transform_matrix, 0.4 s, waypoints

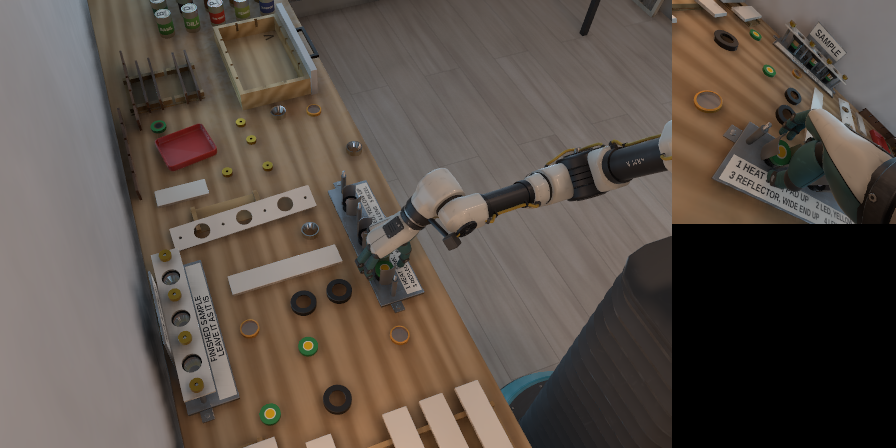R 455 -399 41, 2 0 -100, 100 0 2, 58, tips 15 10 124, 24 83 125, 6 84 125, -10 40 63, -22 40 57. Base. Camera 801 240 1158, -21 -56 -80, -94 34 0
matrix: 0.003 1.000 0.020 0.455 1.000 -0.003 -0.001 -0.399 -0.001 0.020 -1.000 0.041; gripper: 0.058; thumb: 0.015 0.010 0.124; index: 0.024 0.083 0.125; middle: 0.006 0.084 0.125; ring: -0.010 0.040 0.063; little: -0.022 0.040 0.057
base: 0.000 0.000 0.000

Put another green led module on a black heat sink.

matrix: 0.003 1.000 0.020 0.460 1.000 -0.003 -0.001 -0.397 -0.001 0.020 -1.000 0.083; index: 0.023 0.083 0.125; ring: -0.010 0.040 0.066; little: -0.022 0.040 0.058
